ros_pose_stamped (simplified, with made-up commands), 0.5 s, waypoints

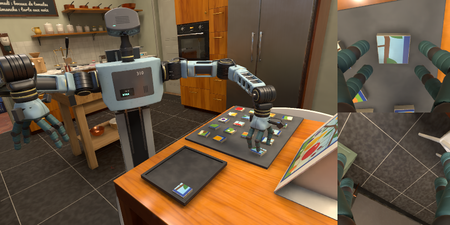R 451 -361 261, 0 0 -100, 43 91 0, 112, tips 19 -66 131, 19 66 131, -19 66 131, -19 -66 131. L 520 425 59, 0 0 -100, 27 -96 0, 59, tips 19 38 131, 19 -37 131, -19 -37 131, -19 37 131. Base. Camera 1089 -172 526, -88 31 -36, 36 93 -9
right_pose: {position: {x: 0.4512, y: -0.3612, z: 0.2609}, orientation: {x: -0.218, y: -0.976, z: 0.000, w: 0.003}}
right_gripper: {position: 0.1117}
right_thumb: {thumb_x: 0.0186, thumb_y: -0.0659, thumb_z: 0.1311}
right_index: {index_x: 0.0186, index_y: 0.0657, index_z: 0.1312}
right_middle: {middle_x: -0.0186, middle_y: 0.0657, middle_z: 0.1312}
right_ring: {ring_x: -0.0186, ring_y: -0.0657, ring_z: 0.1312}
left_pose: {position: {x: 0.5201, y: 0.4250, z: 0.0588}, orientation: {x: 0.990, y: 0.138, z: 0.002, w: 0.001}}
left_gripper: {position: 0.0588}
left_thumb: {thumb_x: 0.0186, thumb_y: 0.0377, thumb_z: 0.1307}
left_index: {index_x: 0.0186, index_y: -0.0373, index_z: 0.1310}
left_middle: {middle_x: -0.0186, middle_y: -0.0372, middle_z: 0.1310}
left_ring: {ring_x: -0.0186, ring_y: 0.0375, ring_z: 0.1311}
base: {forward: 0.0000, left: 0.0000, turn_left: 0.000}

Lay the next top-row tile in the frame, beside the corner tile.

right_pose: {position: {x: 0.4514, y: -0.3610, z: 0.2609}, orientation: {x: -0.218, y: -0.976, z: 0.000, w: 0.003}}
left_pose: {position: {x: 0.5195, y: 0.4248, z: 0.0290}, orientation: {x: 0.990, y: 0.142, z: -0.001, w: 0.001}}
left_gripper: {position: 0.0471}
left_thumb: {thumb_x: 0.0186, thumb_y: 0.0332, thumb_z: 0.1308}
left_index: {index_x: 0.0186, index_y: -0.0321, index_z: 0.1310}
left_middle: {middle_x: -0.0186, middle_y: -0.0312, middle_z: 0.1311}
left_ring: {ring_x: -0.0186, ring_y: 0.0314, ring_z: 0.1311}
